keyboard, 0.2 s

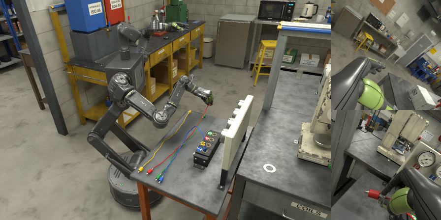R 255 781 1287, 37 93 1, 85 -33 -41, 0, tips 15 37 124, 16 56 125, 7 44 66, -10 42 59, -22 41 54. L 130 422 1759, 92 21 -32, -33 -1 -94, 96, tips 15 12 123, 21 -106 124, 4 -106 125, -13 -107 122, -28 -104 102. Base. Camera 947, -2 54 84, 100 3 0

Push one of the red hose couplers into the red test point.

R> d2 r12 s32 k11 e2 j1
